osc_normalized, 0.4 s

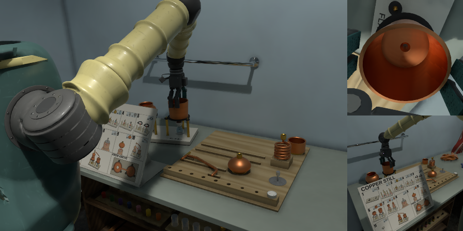R 868 70 940, 0 0 -100, 95 32 0, 112. Camera -267 -781 1397, 74 58 -34, 60 -80 -6

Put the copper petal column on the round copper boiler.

[0.022, -0.124, 0.242, 0.001, 0.006, -0.007, -0.64]
